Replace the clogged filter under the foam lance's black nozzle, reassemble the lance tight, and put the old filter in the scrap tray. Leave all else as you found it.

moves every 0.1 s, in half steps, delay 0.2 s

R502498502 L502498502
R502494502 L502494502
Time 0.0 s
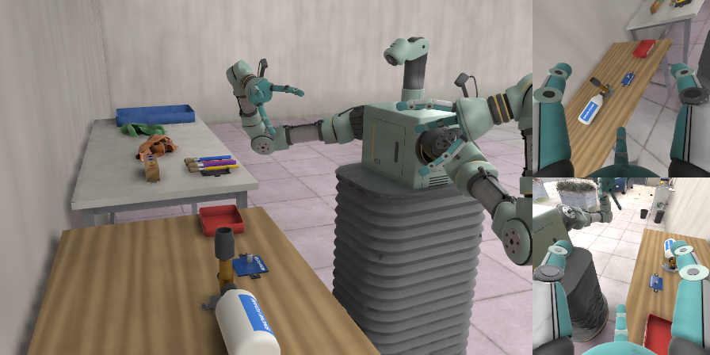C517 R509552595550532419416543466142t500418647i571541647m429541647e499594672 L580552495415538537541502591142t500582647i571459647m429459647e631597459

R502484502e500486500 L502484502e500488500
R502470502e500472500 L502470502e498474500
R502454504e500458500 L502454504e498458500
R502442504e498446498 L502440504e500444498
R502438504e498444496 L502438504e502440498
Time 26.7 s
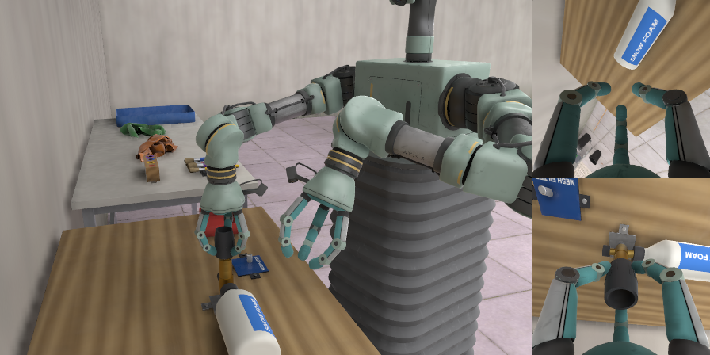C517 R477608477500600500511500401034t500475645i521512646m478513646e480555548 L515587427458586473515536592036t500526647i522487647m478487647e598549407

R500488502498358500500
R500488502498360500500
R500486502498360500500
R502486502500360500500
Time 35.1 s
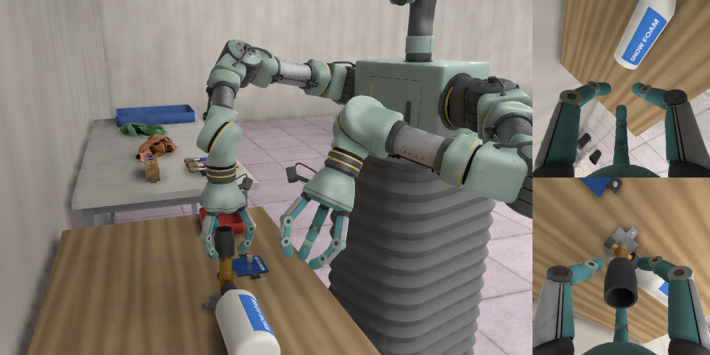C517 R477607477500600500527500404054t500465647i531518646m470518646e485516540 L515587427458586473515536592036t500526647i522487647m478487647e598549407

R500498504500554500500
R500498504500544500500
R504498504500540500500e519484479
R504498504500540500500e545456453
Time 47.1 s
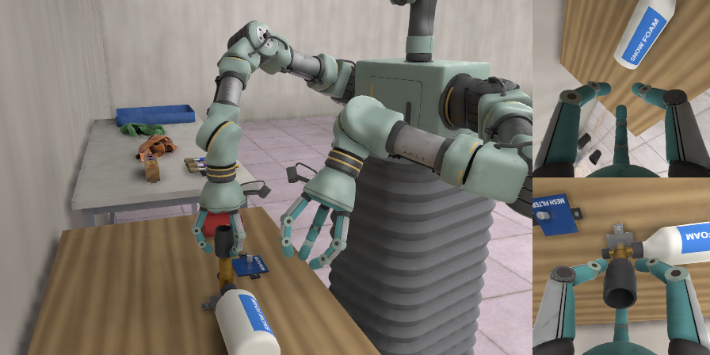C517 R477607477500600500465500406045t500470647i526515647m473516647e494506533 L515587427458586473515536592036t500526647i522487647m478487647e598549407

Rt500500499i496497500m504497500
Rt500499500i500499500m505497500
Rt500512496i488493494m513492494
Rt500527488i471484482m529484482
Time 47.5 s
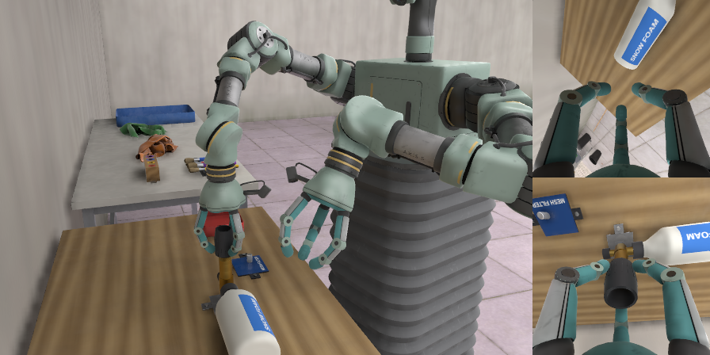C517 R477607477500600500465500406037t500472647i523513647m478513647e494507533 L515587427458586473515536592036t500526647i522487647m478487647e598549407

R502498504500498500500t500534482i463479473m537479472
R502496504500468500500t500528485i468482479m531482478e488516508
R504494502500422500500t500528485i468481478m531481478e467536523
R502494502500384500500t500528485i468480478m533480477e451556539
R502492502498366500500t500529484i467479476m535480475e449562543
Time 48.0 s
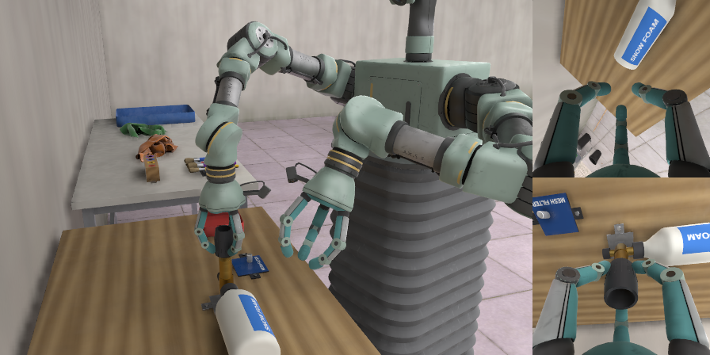C517 R477607477500600500480500402034t500475646i521513646m478513646e492508534 L515586427458586473515536592036t500526647i522487647m478487647e598549407

R500492504498360500500t500533481i464477471m538478470e463552531
R500490502498358500500t500536478i461476467m541477465e480534517
R500490502500358500500i460475466
R502488502500358500500m541476465
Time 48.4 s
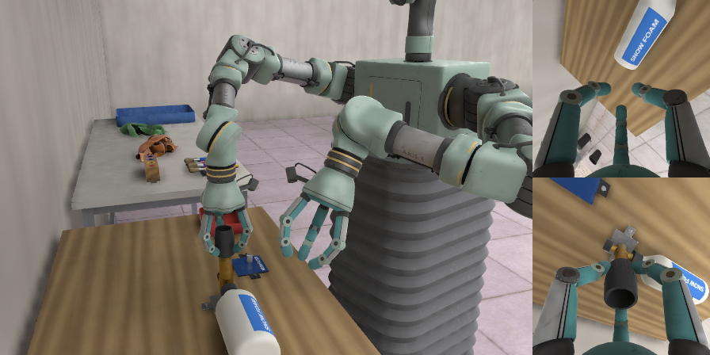C517 R477607477501600500547500412033t500475646i521513646m479512646e485516540 L514587428458586473515536592036t500526647i522487647m478487647e598549407

R502488502498358500500
R502488502498358500500
R502486502498358500500
R502486502498358500500
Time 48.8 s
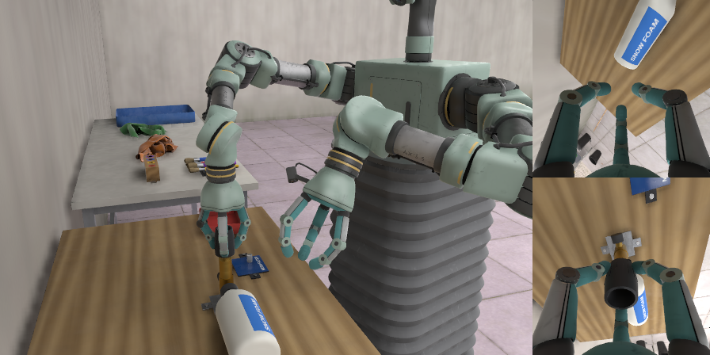C517 R477607477501600500597500474033t500475646i521513646m479512646e484517541 L514587427458586473515536592036t500526647i522487647m478487647e598549407

R502488502498358500500
R502488502498358500500
R502488502498358500500
R502488502500356500500
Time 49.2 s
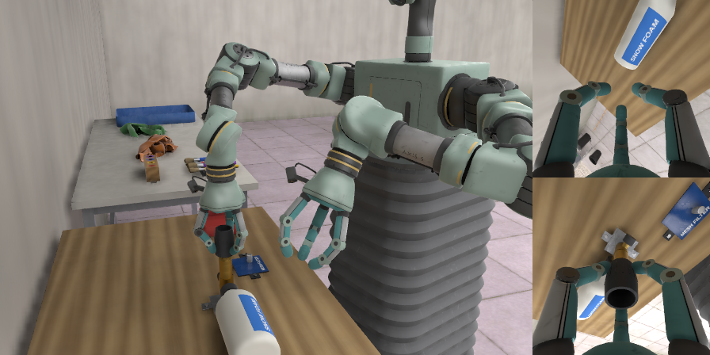C517 R477607477501600500585499553033t500475646i521513646m479513646e484518542 L514587427458586473515536592036t500526647i522487647m478487647e598549407

R502488502500356500500
R502488502500358500500
R502488502498358500500
R502488502498358500500
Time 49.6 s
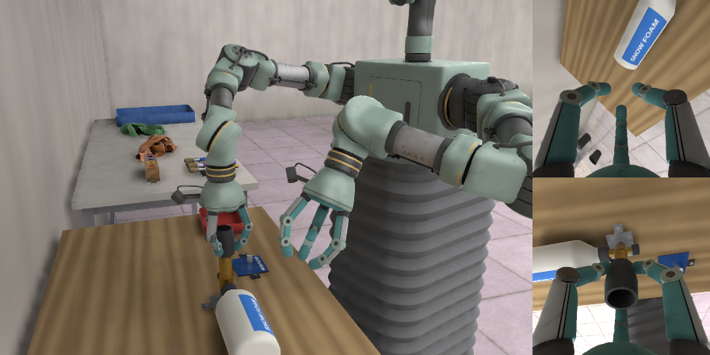C517 R477607477500600501519499598033t500475646i521513646m479513646e483519542 L514587427458586473515536592036t500526647i522487647m478487647e598549407

R502488502498358500500
R502488502498358500500
R502488502500358500500
R502488502500356500500
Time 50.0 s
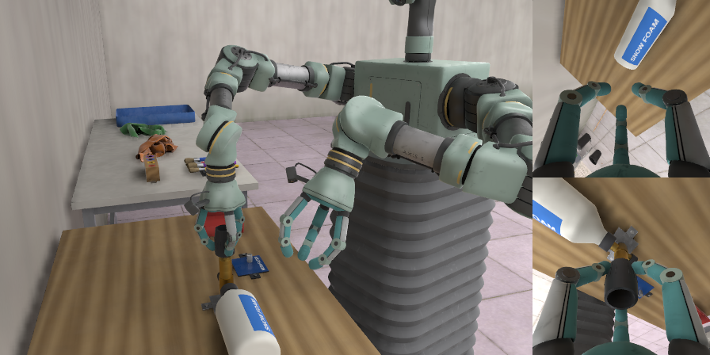C517 R477607477500600500442500581033t500475646i521513646m478512646e483520542 L514587427458586473515536592036t500526647i522487647m478487647e598549407

R502488502500356500500
R502488502498358500500i461474466
R502488502498358500500
R502488504498358500500
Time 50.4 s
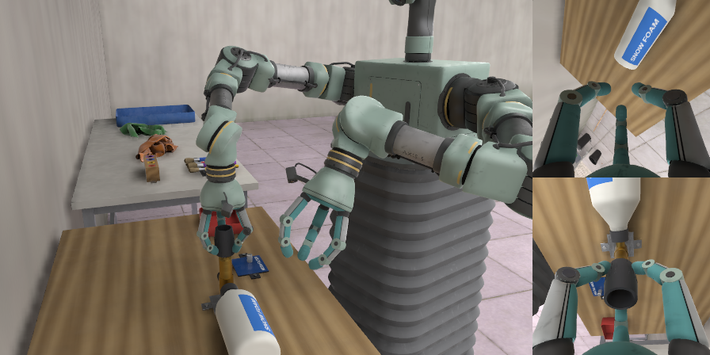C517 R477607477500600500401500512033t500475646i520513646m478512646e483520543 L514587427458586473515536592036t500526647i522487647m478487647e598549407

R502488502500358500500
R502488502500360500500
R502488502500392500500
R502488504500436500500
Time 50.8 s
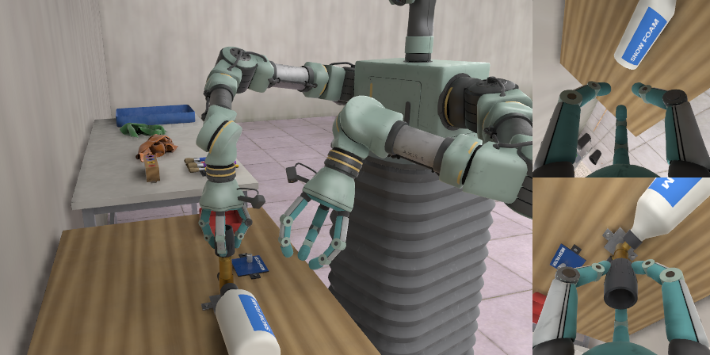C517 R477607477500600500423500436033t500475646i521512646m478512646e483520543 L514587427458586473515536592036t500526647i522487647m478487647e598549407

hold
R502488504
hold
R502500504500500500500
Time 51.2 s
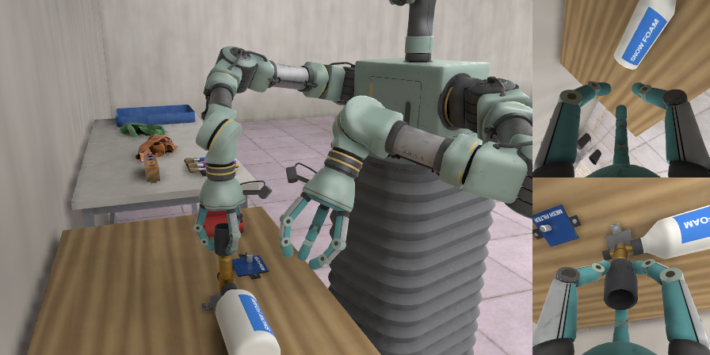C517 R477605477500600500452500412033t500475646i521512646m479513646e483520543 L515586427458586473515536592036t500526647i522487647m478487647e598549407

R500494504500502500500
R502476504500508500500
R502452504500518500500
R500434506500524500500
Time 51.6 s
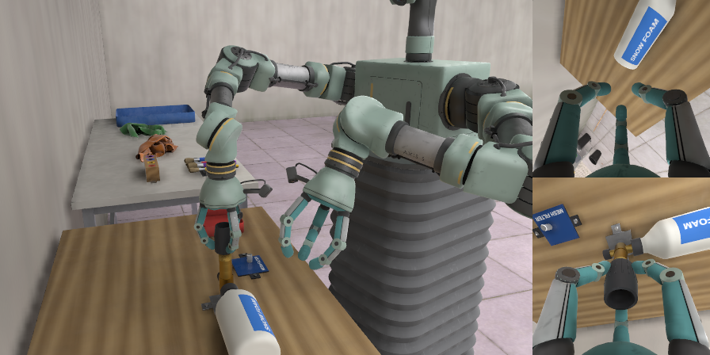C517 R477605477500600500452500412033t500475646i521512646m479513646e483519543 L514587427458586473515536592036t500526647i522487647m478487647e598549407

R498428514500528500500 L498496510500500498500
R491442524500530500500 L481498529504500492500e462480507
R483460542500532500500 L458502555510500484500e425462518
R468480565500536500500 L436502580515500476500e391454533
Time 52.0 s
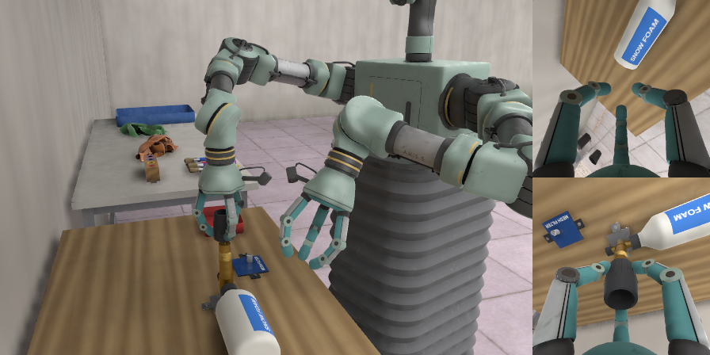C517 R477595478500600500441500419033t500475646i521512646m479513646e483512545 L514587428458587473515536592036t500526647i522487647m478487647e597548408

R456490589500540500500 L421502596519500473500
R449496605500544500500 L415504606519500469500
R449500611500546500500 L413506610521500469500
R451506607500546500500 L415506612521500467500
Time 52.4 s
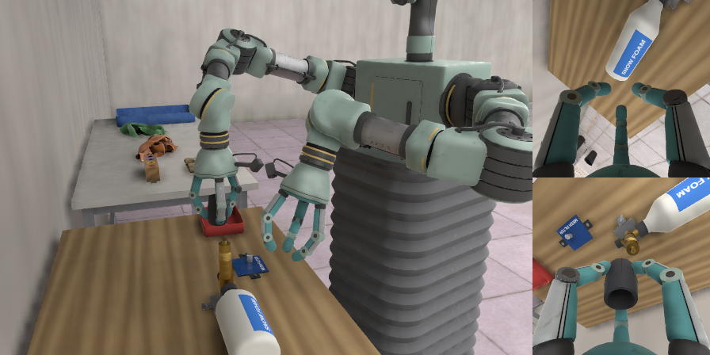C517 R470592490500600500423500436033t500475646i521512646m479513646e479509557 L502588443472594482520524595036t500526647i522487647m478487647e577542415

R455514597500546500500 L417504608521500469500e371496602
R462528585500546500500 L423506600521500469500
R466544575500542500500 L431508592521500473500
R472572565502528500500 L440514582515500480500
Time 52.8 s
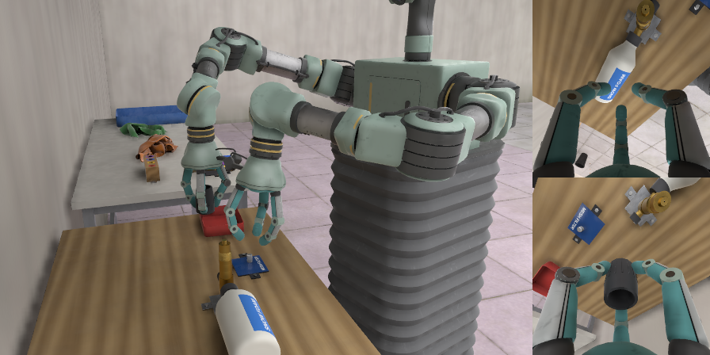C517 R462593505500600500410500456033t500475646i521512646m479513646e475510572 L490589459489599492523510597036t500526647i522487647m478487647e555540431

R479598553 L448518575
R487618534 L460520561
R494626518 L473516543
R500624506 L487510524
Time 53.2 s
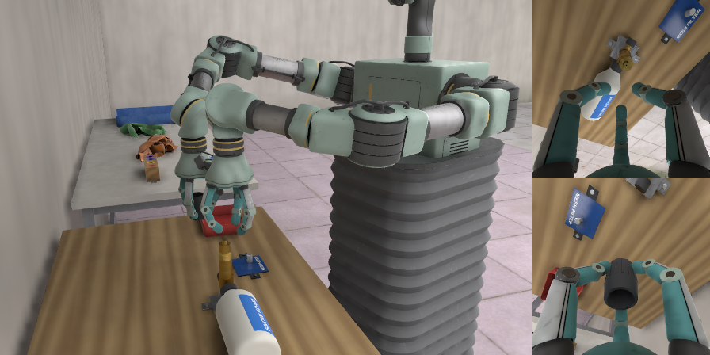C517 R457606516501600500404501471033t500475646i521512646m479513646e472519578 L480592473501600500523500597036t500526647i522487647m478487647e543540445

R504616500
R504598498t500535479i461474467m541476464
R504580500e498574488 Le496502506
R504558500e500560490
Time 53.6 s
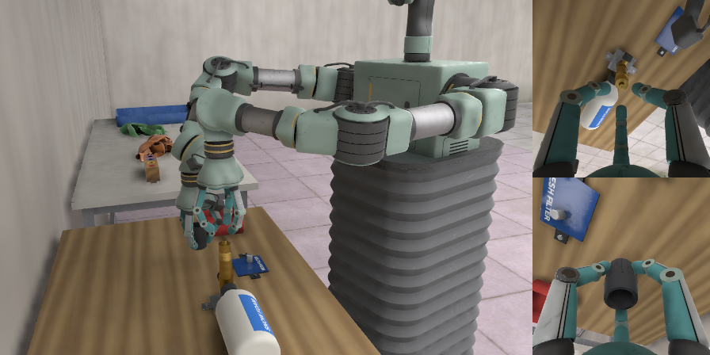C517 R456627517501600501404501471033t500475646i521512646m479513646e470532575 L477594478500600500523500597036t500526647i522487647m478487647e541541448

R504540502e502544498
Re502522494 Le496504506
R504506498498500502500
hold
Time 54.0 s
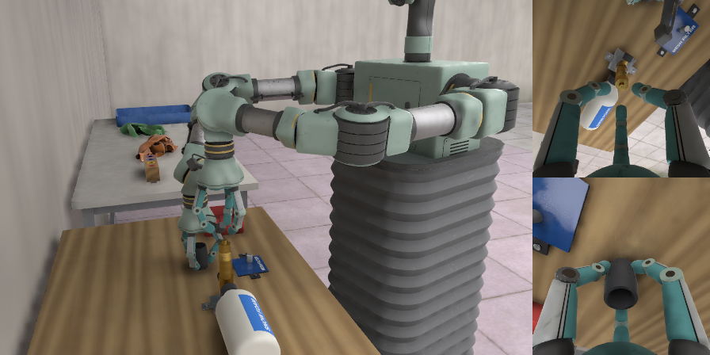C517 R456638518500600501404501471033t500475646i522512646m479513646e470539575 L476594478500600500523500597036t500526647i522487647m478487647e541540448

hold
R504500500
hold
hold
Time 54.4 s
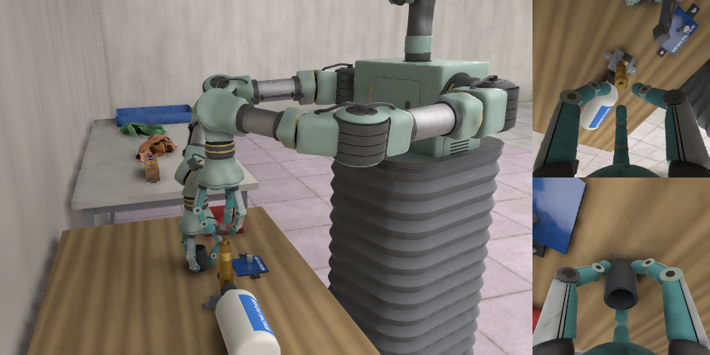C517 R456638517500600500404500471033t500475646i521512646m479513646e470540575 L477594478500600500523500597036t500526647i522487647m478487647e541541448

hold
L506498496
hold
hold
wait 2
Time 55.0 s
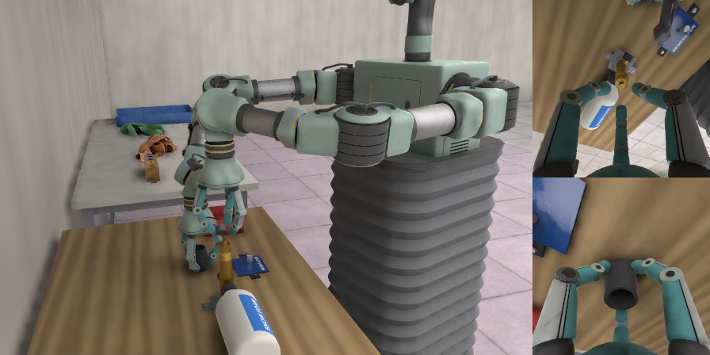C517 R456638517500600500404500471033t500475646i522512646m479513646e470540575 L477594477500600500523500597036t500526647i522487647m478487647e541541448

R504496500m540475465
hold
hold
hold
hold
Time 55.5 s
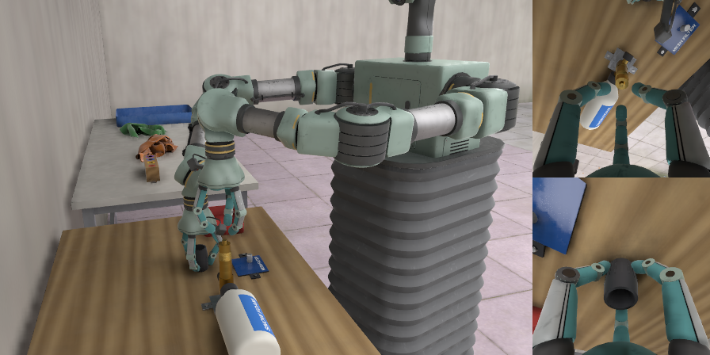C517 R456638517500600500404500471033t500475646i521512646m479512646e470540575 L477594477500600500523500597036t500526647i522487647m478487647e541541448

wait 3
Rt500531483i465478473m535478472 L504516500
R502500500500502500500t500514495i483489492m517489492 L504534500
Rt500499500i500500501m500500501 L504550500
Rt500498500i501501500m499501500 L504550500
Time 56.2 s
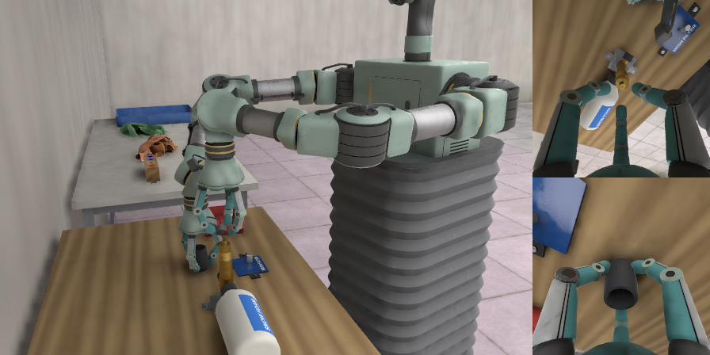C517 R457638517500600500404500471034t500475646i522512646m479512646e470540575 L477597477500600500523500597036t500526647i522487647m478487647e542542448

Rt500497500i502501500m498501500 L502544500
Rt500497499i503501499m498502499 L504534500
Rt500491500i508505500m492505500
R504492500500498500500i508505500m492505500 L504506500
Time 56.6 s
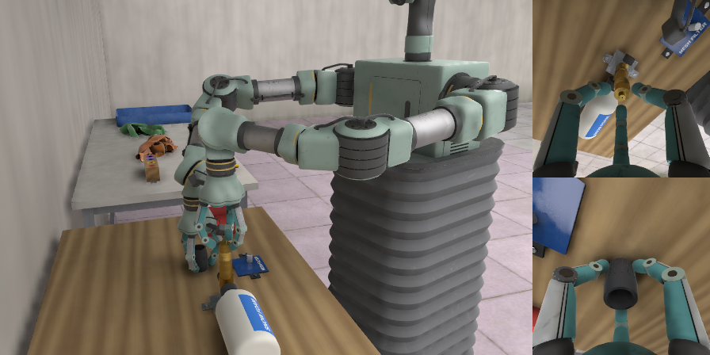C517 R456638517500600500404500472040t500471646i524514646m476514646e470540575 L477605477500600500523500597036t500526647i522487647m478487647e542547448

R504472500t500495500m494503500
R504446500t500499500i502502500m497501500
R504422500
R504408500 L504498500
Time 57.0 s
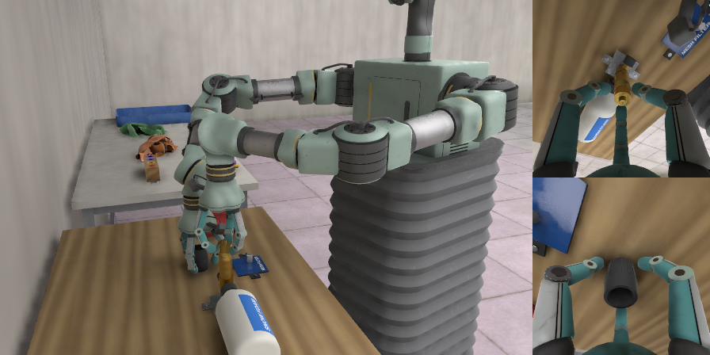C517 R456635517500600500404500471056t500464646i532518646m469518646e470538576 L477606477500600500523500597036t500526647i522487647m478487647e542548448

R504410500
R504422500
R504448500
hold
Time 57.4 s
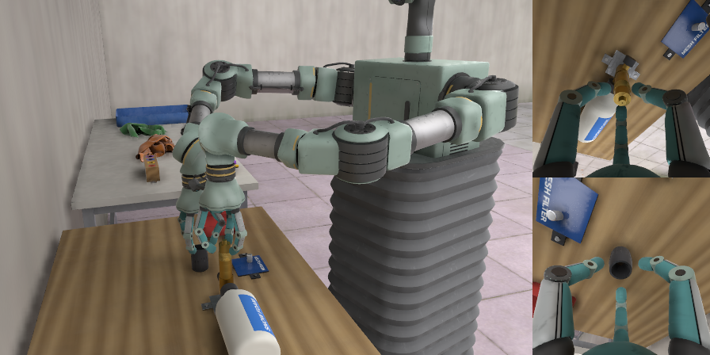C517 R457621517500600500404500471056t500464646i531519646m469518646e470528579 L477606477500600500523500597036t500526647i522487647m478487647e542548448

hold
hold
hold
hold
hold
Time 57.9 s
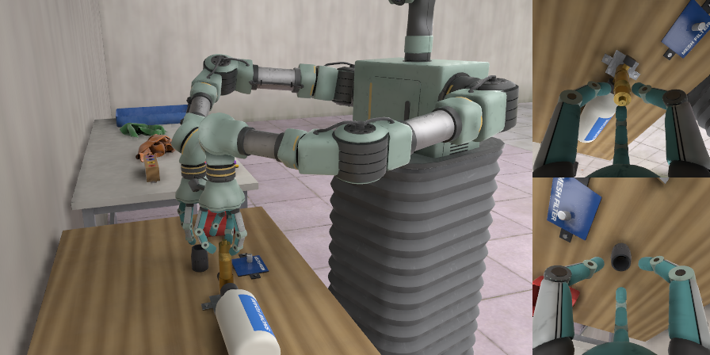C517 R456618517500600500404500471056t500464646i531519646m469518646e470526579 L477606477500600500523500597036t500526647i522487647m478487647e542548448

R506496498
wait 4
Lt500495500i495503500m505503500
hold
Lt500495500i495503500m505503500
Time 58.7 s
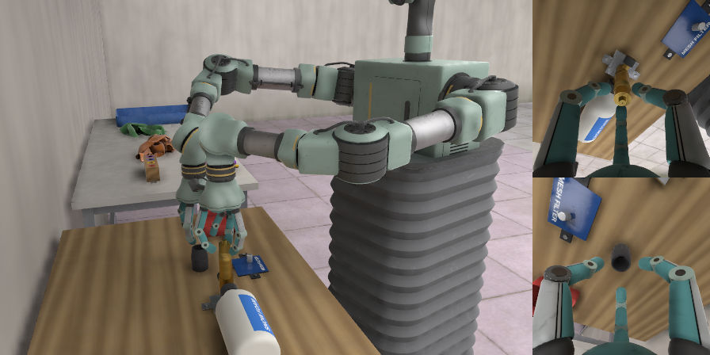C517 R457618517500600500404500471056t500464646i531519646m469518646e470526579 L477606477500600500523500597036t500526647i522487647m478487647e542548448

Lt500495500i495503500m505503500
Lt500495500i495503500m505503500
Lt500499500i495503500m505503500
Lt500495498i493504497m506504497
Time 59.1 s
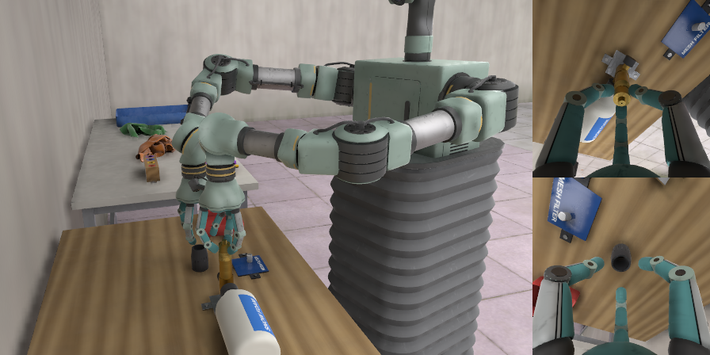C517 R457618517500600500404500471056t500464646i531519646m469518646e470526579 L477606477500600500523500597022t500520647i516491647m484491647e542548448

Lt500486493i483510490m517510490
Lt500478488i474514482m525514482
Lt500476487i473516480m527515480
L504488500
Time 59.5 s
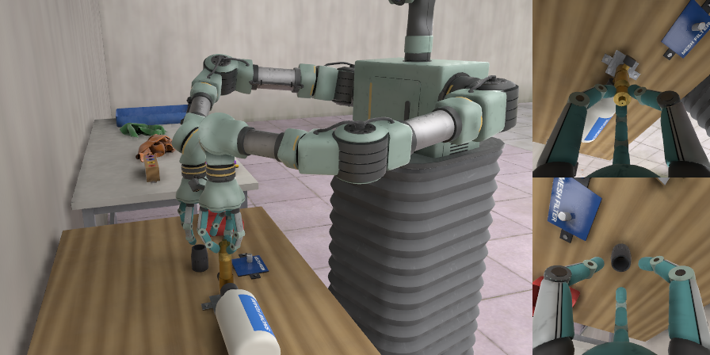C517 R457618517500600500404500471056t500464646i531519646m469518646e470526579 L477606477500600500523500597018t500519646i514491647m486492646e542548448

L504472500m525515482
L504450500
L504434500i475517481
L504428500
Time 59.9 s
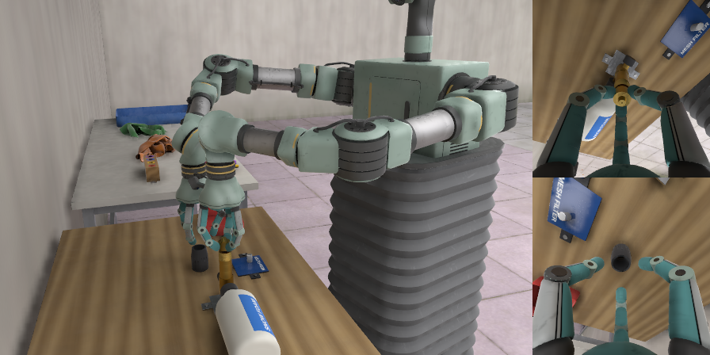C517 R457618517500600500404500471056t500464646i531519646m469518646e470526579 L477603477500600500523500597018t500519646i514491647m487492646e542546448

L504432500
L504450500e494476508
L504470498i475518481m524515483
hold
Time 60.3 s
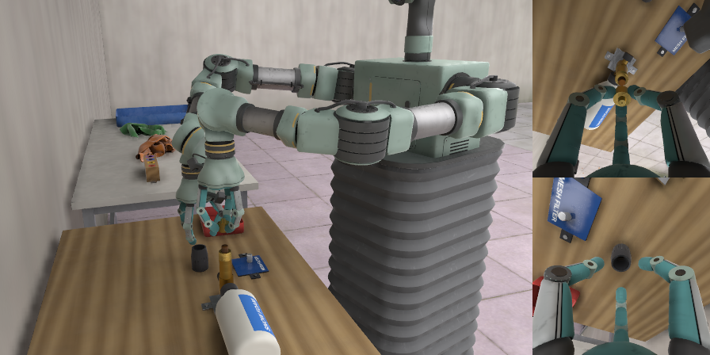C517 R457618517500600500404500471056t500464646i531519646m469518646e470526579 L477592477500600500523500597018t500519646i514491647m487492646e541539448

hold
hold
hold
R504472500t500507500i494496500m507496500 L518496483496500506500i476519481
R504446498t500511500i491494500m510494500 L535492461494500510500
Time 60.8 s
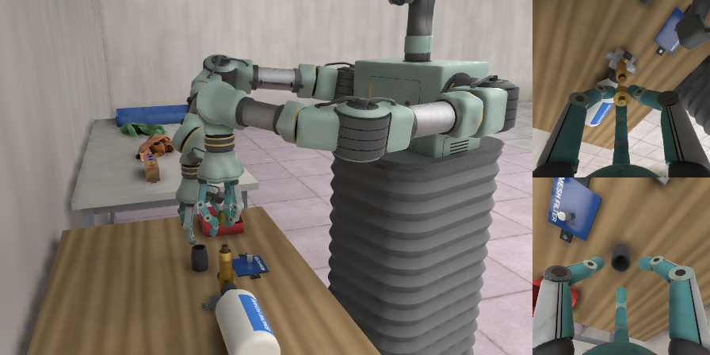C517 R457618517500600500404500471056t500464646i531519646m469518646e470526579 L477591477500600500523500597018t500519646i514491647m486492646e541539448

R508414490t500511500i490494500m510494500 L556490436490500516500
R515398478t500511500i490494500m510494500 L570486418487500520500
R525400457500494500500t500505500i496497500m504498500 L579486406485500524500
R536416437500486500500t500509497i489493495m512493495 L583486402483500526500e597510405
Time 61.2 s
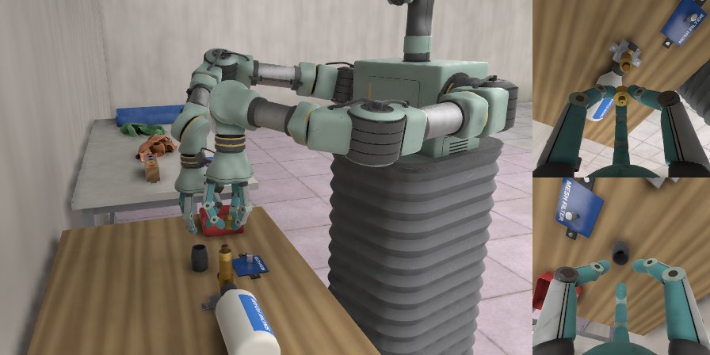C517 R457607516500600500404500471033t500476646i522512646m479512647e471519580 L483590469493600495523507597018t500519646i514492647m487492646e550539437

R546444415502478500500t500502500i498499500m503499500 L583486400483500526500e607510409
R553466399502472500500t500503501i498499501m502499501 L583486400483500526500e608514419
R559482390500470500500t500499502i501501502m498501502 L583484398483500526500i476520480
R559492388500470500500t500513494i483490491m517490490 L583486400483500524500
